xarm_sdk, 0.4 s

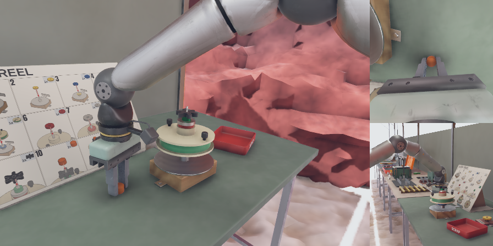R 661 184 16, 0 0 -100, -34 94 0, 24. Camera 243 425 333, 64 -69 -32, -72 -69 6
arm.set_servo_cartesian([660.6, 183.5, 15.7, -180.0, 0.3, -160.4])
arm.set_gripper_position(183)

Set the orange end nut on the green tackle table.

arm.set_servo_cartesian([661.1, 183.2, 12.1, -180.0, 0.0, -160.4])
arm.set_gripper_position(0)
